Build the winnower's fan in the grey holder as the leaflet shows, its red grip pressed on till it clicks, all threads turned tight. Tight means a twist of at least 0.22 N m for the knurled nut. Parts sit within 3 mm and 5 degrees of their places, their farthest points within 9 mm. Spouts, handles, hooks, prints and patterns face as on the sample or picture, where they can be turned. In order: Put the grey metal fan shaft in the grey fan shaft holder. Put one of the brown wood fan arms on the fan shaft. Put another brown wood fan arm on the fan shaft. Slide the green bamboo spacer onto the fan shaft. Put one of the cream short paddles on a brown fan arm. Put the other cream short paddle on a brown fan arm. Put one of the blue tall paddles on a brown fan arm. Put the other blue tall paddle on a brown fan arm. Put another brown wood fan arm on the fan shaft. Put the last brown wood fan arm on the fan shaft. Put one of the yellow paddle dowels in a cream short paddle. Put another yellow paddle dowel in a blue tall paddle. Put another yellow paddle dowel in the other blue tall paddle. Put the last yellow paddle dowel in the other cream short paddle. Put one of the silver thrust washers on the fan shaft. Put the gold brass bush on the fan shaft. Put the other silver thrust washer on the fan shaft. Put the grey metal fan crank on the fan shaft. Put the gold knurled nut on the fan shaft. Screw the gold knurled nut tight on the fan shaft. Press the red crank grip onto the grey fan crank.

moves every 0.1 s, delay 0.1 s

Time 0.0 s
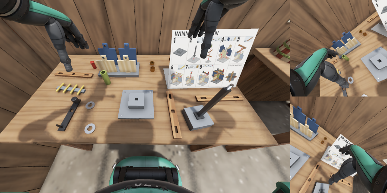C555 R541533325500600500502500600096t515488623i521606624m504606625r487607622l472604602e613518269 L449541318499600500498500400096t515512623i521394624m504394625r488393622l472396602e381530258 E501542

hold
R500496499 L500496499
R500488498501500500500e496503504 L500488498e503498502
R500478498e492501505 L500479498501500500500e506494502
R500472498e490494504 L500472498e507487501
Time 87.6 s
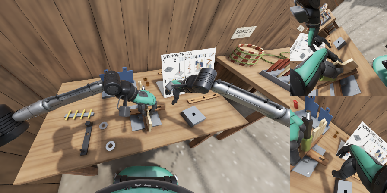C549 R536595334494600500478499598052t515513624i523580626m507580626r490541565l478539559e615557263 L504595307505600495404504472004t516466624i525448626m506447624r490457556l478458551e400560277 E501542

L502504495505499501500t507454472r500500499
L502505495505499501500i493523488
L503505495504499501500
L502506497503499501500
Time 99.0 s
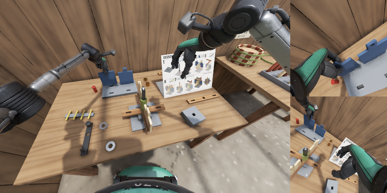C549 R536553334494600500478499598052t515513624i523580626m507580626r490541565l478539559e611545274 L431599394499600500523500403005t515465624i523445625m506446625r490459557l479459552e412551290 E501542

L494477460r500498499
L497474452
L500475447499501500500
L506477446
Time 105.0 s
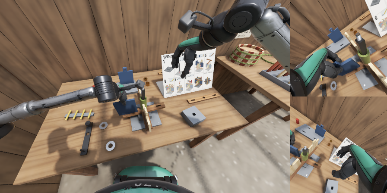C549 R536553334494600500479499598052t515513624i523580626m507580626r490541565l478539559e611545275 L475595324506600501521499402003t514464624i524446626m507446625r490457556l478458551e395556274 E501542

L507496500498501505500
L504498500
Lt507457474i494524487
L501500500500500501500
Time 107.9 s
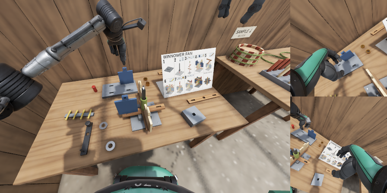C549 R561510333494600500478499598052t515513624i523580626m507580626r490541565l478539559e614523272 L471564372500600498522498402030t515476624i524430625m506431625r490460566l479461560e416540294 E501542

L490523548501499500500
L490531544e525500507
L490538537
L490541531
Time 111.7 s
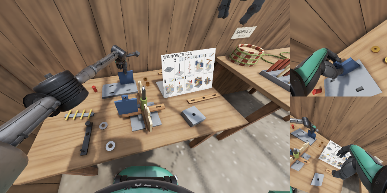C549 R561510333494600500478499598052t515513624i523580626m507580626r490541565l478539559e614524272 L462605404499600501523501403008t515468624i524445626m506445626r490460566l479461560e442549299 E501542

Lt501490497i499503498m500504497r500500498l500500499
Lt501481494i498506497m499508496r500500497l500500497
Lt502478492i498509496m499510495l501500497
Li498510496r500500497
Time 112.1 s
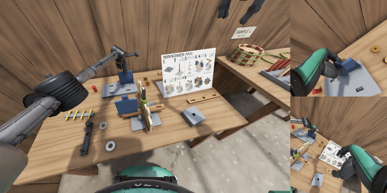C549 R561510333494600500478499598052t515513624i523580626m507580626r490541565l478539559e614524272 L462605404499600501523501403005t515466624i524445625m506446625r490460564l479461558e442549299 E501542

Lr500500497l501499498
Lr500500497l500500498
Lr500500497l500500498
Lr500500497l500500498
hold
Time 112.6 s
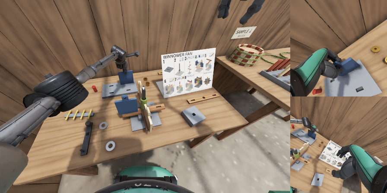C549 R561510333494600500478499598052t515513624i523580626m507580626r490541565l478539559e614523272 L462605404499600501523501403005t515465624i524446625m506446625r491460560l479460555e442549299 E501542

L500494499r500499498l500499498
L500488499
L502478499
L505471497r499499499l500499499
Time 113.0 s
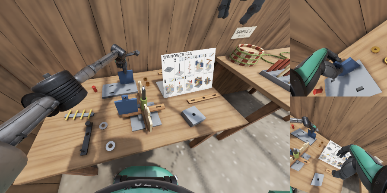C549 R561510333494600500478499598052t515513624i523580626m507580626r490541565l478539559e614524272 L462603404499600501523501403005t515465624i524446625m506446625r491459558l479459552e441548299 E501542

L513462494
L522458491e496484503
L531457488i497511496r500499499e502482503
L537461486e508484503
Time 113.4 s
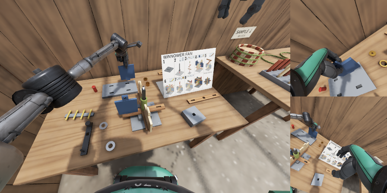C549 R561510333494600500478499598052t515513624i523580626m507580626r490541565l478539559e614524272 L467589402500600501523501403005t515465624i524445625m506446625r490458557l478458552e439544300 E501542

L544466483e513486502
L547474480499501500500
L549481476
L549489472
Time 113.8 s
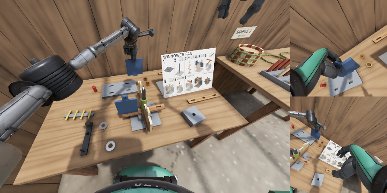C549 R561510333494600500478499598052t515513624i523580626m507580626r490541565l478539559e614524272 L484576395500600501523501403005t515465624i523446626m506446625r490458556l478458551e443538301 E501542

L547495468500501500500
L545501465
L541506461
L536509457
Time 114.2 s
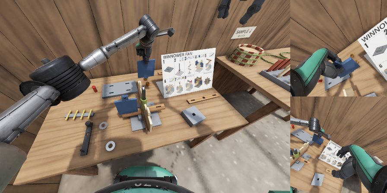C549 R561510333494600500478499598052t515513624i523580626m507580626r490541565l478539559e614524272 L504573383500600501522501402005t515465624i523446626m506446625r490458556l478458551e448539301 E501542

L530511453500501500500e499511498
L525512450e496511498
L519512447499501500500e494513498
L513513446e493516497
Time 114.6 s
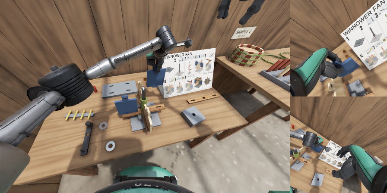C549 R561511333494600500478499598052t515513624i523580626m507580626r490541565l478539559e614524272 L517578364500600501521501402005t515465624i523446626m506446625r490458556l478458551e448544300 E501542

L507511448e492515497
L503510453e490507498
L499510463499501500500t501480493r500499499e490499500
L498508474e491498500
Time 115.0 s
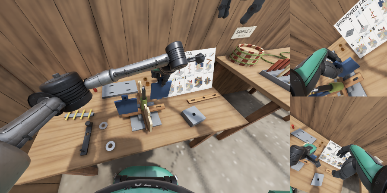C549 R561510333494600500478499598052t515513624i523580626m507580626r490541565l478539559e614523272 L521582343500600501520501402005t515465624i523446626m506446625r490458556l478458551e445549299 E501542

L498509486
L499509495
L500506500
hold
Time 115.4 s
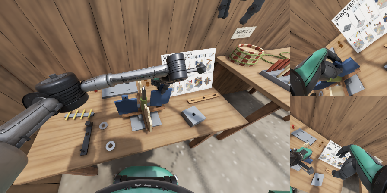C549 R561510333494600500478499598052t515513624i523580626m507580626r490541565l478539559e614524272 L521586336500600500520500402005t515465624i523446626m506446625r490457556l478458551e443550299 E501542

L500500500
hold
hold
L499503500501499500500
L499506501
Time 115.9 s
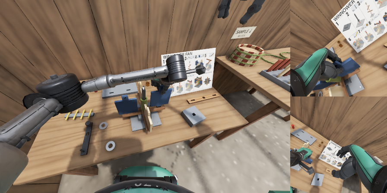C549 R561510333494600500478499598052t515513624i523580626m507580626r490541565l478539559e614523272 L521587336500600500520500402005t515465624i523446626m506446625r490457556l478458551e443550299 E501542

L499508501502499500500
L500507501
L500507500
L500506500
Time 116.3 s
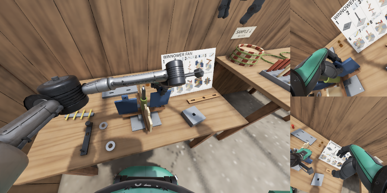C549 R561510333494600500478499598052t515513624i523580626m507580626r490541565l478539559e614523272 L521590336500600502521502402005t515465624i523446626m506446625r490457556l478458551e442551298 E501542

L500505500
L500503500
hold
hold
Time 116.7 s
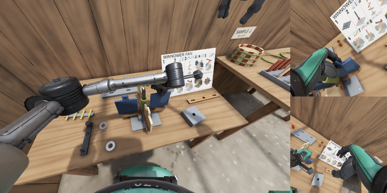C549 R561510333494600500478499598052t515513624i523580626m507580626r490541565l478539559e614524272 L521592336500600502521502402005t515465624i523446626m506446625r490457556l478458551e442552298 E501542

hold
L501502500500500501500t503469485i497517492m499515492r500500501
L502503501500500502500t506458476i495523488m499520488
L505504501499500504500t505457475m497521488
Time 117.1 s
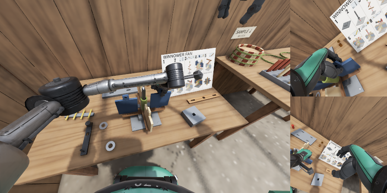C549 R561510333494600500478499598052t515513624i523580626m507580626r490541565l478539559e614524272 L521592336499600502521502402004t516465624i527447625m508446625r490457556l478458551e443552298 E501542

L506504502499499505500t505456474i491522488m496522487r499500499
L507505502499499505500i493524487m497523486
L506505502499500504500
L504506500499500503500
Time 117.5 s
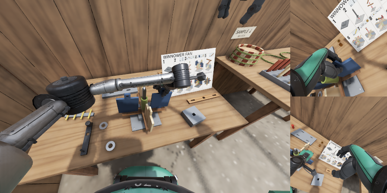C549 R561510333494600500478499598052t515513624i523580626m507580626r490541565l478539559e614524272 L523594337493600501522502402003t514464624i524446625m507446625r490457556l478458551e448552298 E501542

L502508500
L501509500500500501500
L500510500
L499509500499500501500
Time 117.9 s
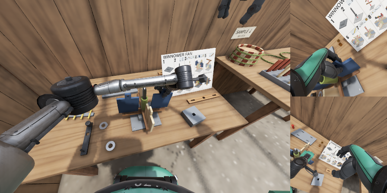C549 R561510333494600500478499598052t515513624i523580626m507580626r490541565l478539559e614524273 L524595338491600501522503402003t514464624i524446625m507446625r489457556l478458551e451552298 E501542

L499508500
hold
L499507499
Lt508457474
hold
L499506500
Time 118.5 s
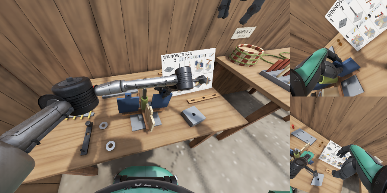C549 R561510333494600500478499598052t515513624i523580626m507580626r490541565l478539559e614524273 L524596338490599500522502402003t515464623i524446625m507446625r489457556l478458551e451552298 E501542

L498503500
L497500500500500498500
L494498499501500495500
L491496498501500493500e481500500
L491495498501500494500
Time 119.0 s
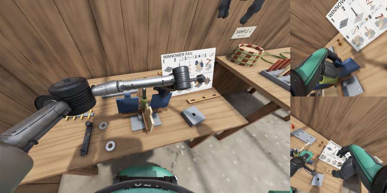C549 R561510333493600500478499598052t515513624i523580626m507580626r490541565l478539559e614523272 L523595337494600501522502402003t515464624i524446625m507446625r489457556l478458551e448553298 E501542

L493496498501500495500
L496498498
L498499500
hold
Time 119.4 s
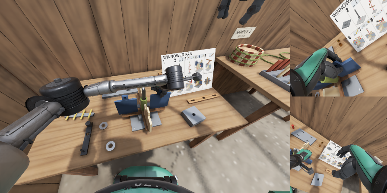C549 R561510333494600500478499598052t515513624i523580626m507580626r490541565l478539559e614524272 L521594337500600502522502402003t515464624i524446625m507446625r489457556l478458551e443553298 E501542

hold
hold
R502504501 Lt505466484i495519491m498518490
R505509503 L500501500t502487496i498507497m499506497
R510518507 Lt500501500i499499500m500499500
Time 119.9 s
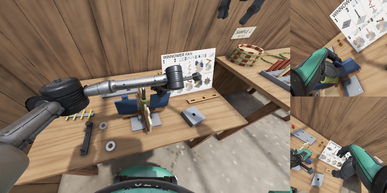C549 R561511333494600500478499598052t515513624i523580626m507580626r490541565l478539559e614524272 L521594337500600502522502402004t515465624i525446625m507446625r489457556l478458551e443553298 E501542

R515525512 L500499500i499499500
R519534517 L500495499t500501500i500498500m500498500
R522539521500499499500 L500489500t500501500i500498500m500498500
R524543522 L500480500t500504499i500493499m500493499r500501501l500501501
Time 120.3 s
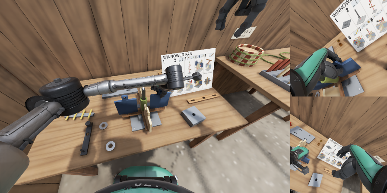C549 R566521338494600499478499598052t515513624i523580626m507580626r490541565l478539559e618529268 L521594337500600502522502402009t515467624i524444626m507444626r489457556l478458551e443553298 E501542

R525544522 L500472500t500510500i500489500m500489500r501503503l500501504e500486504
R526544521501500499500 L498467499t500509500i500489500m500489500r500502506l500501503e498476506
R526544521 L495466499t500505500r500501504l501501505e493466507
R525544520 L485465497m500498500r500500503l501501504e483465504
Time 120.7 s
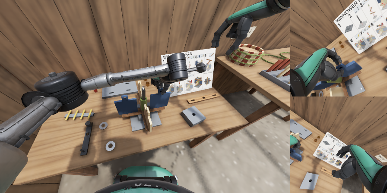C549 R577539347495600499478499597052t515513624i523580626m507580626r490541565l478539559e621535262 L520583336500600502522502402027t515475624i524434625m507433625r490460559l478460554e443547299 E501542

R525544519501499499500 L473465495t500499501r500500502l501501504e473467501
R525544518 L462466494r500500502l500500502e461468496
R525546517 L455470493500500500500r500500502e457469492
R525544517 L452472493r500500502e453474487
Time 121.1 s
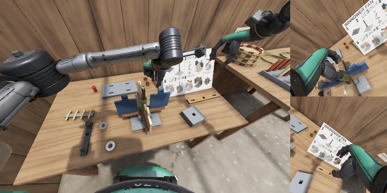C549 R587557355497600500476499597052t515513624i523580626m507580626r490541565l478539559e622540258 L511569335500600502522502402030t515476625i524431625m507431625r490460563l478461559e433533300 E501542

R526546515500499499500 L451477492r500500502l501500501e452484483
R526546514 L450478492
R525547513 L449479491
R524548511501500499500 L448481491
